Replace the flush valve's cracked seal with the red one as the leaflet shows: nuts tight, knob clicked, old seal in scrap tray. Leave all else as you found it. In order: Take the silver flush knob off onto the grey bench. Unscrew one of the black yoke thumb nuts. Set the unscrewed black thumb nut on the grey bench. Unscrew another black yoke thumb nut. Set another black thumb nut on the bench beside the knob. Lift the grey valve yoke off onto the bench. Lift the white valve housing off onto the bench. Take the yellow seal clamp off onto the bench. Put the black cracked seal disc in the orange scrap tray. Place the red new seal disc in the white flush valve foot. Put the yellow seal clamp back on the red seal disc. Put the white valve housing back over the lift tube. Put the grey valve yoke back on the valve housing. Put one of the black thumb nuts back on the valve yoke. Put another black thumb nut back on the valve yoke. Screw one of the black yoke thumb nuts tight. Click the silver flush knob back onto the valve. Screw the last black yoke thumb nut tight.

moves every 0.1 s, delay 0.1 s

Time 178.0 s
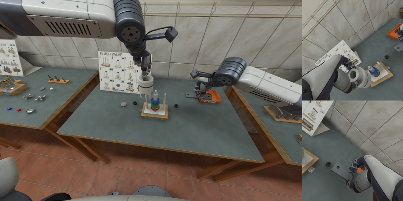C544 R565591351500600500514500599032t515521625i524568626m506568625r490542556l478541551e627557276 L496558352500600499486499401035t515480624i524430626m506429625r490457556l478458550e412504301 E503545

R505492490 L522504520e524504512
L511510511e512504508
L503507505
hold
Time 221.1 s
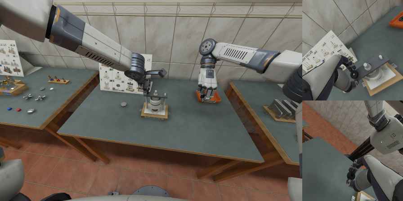C544 R567589346501600500488500401022t515527624i524563625m507564625r490543556l478542551e601535301 L493592362500600500493500400034t515478625i524429626m507429626r490460566l478460559e432496300 E503545

L500500501500443500500e515536531
L501501500499443500500e517544533
L500501499499443500500e522546530
L499502499499443501500
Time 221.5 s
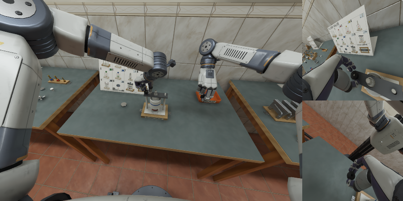C544 R567589346501600500488500401022t515527624i524563625m507564625r490543556l478542551e601536300 L493592362501600501567500426034t515478625i524429626m507429626r490460566l478460559e438510312 E503545

L500502499499442501500t500494500i500506500m500506500
L501501499499443500500
L501501498499450500500i500506500m500506500
L500500499499470500500i500506500m500506500
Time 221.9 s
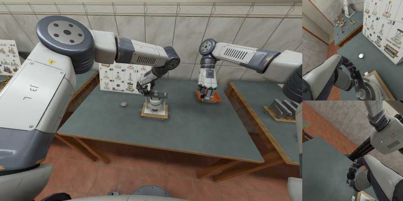C544 R567589346501600499488500401022t515527624i524563625m507564625r490543556l478542551e601536301 L493592362500600501600500497025t515473625i524434626m507434626r490460566l478460559e450522318 E503545

Lt500500499i500502500m500506500
L500500500500499500500t500496499i499503499m500502499
Lt501491498i499503499m500502498r500500499l501500499
Lt501489498i499504499m499503498r500500497l501500497
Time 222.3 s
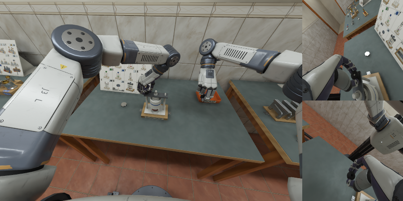C544 R567589346501600499488500401022t515527624i524563625m507564625r490543556l478542551e601536301 L493592362500600500599500514023t514474624i524436626m507436626r490460566l478460559e454526319 E503545

L500500500
L499500500500506500500i499505498m500505498r500500497
L499500500500525500500t502491498i499506498r500500497l501500498e489486496
L500500500500544500500l501499498
